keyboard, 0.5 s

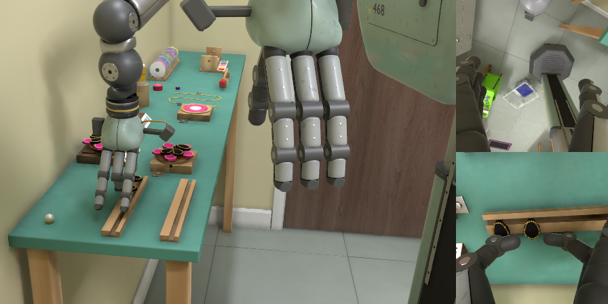R -178 463 919, 0 100 4, -8 4 -100, 28, tips 0 -24 129, 23 99 132, 0 22 131, -23 100 132. L 57 177 462, 0 100 0, -24 0 97, 126, tips 0 76 145, 23 -74 147, 0 -74 147, -23 -74 147. Base. Camera 488, 2 39 92, 100 -4 0

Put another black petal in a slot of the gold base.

R> a1 f9 index 0 -1 1
